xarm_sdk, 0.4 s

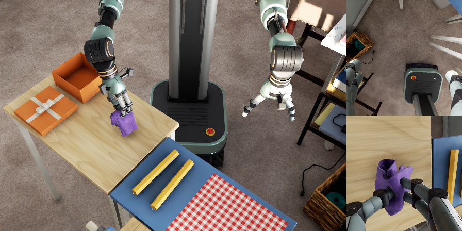R 521 -231 98, 23 25 -94, 63 70 34, 5, tips 0 -21 144, 12 1 146, -12 1 146. L 544 238 142, 0 0 -100, 0 -100 0, 126, tips 0 75 145, 12 -74 147, -12 -74 147. Base. Camera 1325 -50 1078, -63 -1 -78, -3 100 1
right.set_servo_cartesian([520.7, -231.4, 98.1, 160.1, 0.1, 138.0])
right.set_gripper_position(34)
right.move_thumb(0.0, -21.0, 144.1)
right.move_index(11.5, 1.0, 146.5)
right.move_middle(-11.5, 1.3, 145.6)
left.set_servo_cartesian([543.9, 237.6, 142.2, -179.9, 0.1, 0.0])
left.set_gripper_position(850)
left.move_thumb(0.0, 75.1, 145.4)
left.move_index(11.5, -74.1, 146.5)
left.move_middle(-11.5, -74.1, 146.5)
base.move(0.0, 0.0, 0.0)

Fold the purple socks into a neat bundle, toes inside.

right.set_servo_cartesian([493.1, -261.9, 70.4, 152.3, 0.0, 137.8])
right.set_gripper_position(0)
right.move_thumb(0.0, 1.7, 134.4)
right.move_index(11.5, -18.3, 135.4)
right.move_middle(-11.5, -15.3, 136.6)
left.set_servo_cartesian([543.8, 237.5, 142.1, -180.0, 0.1, 0.0])
base.move(0.0, 0.1, 0.0)
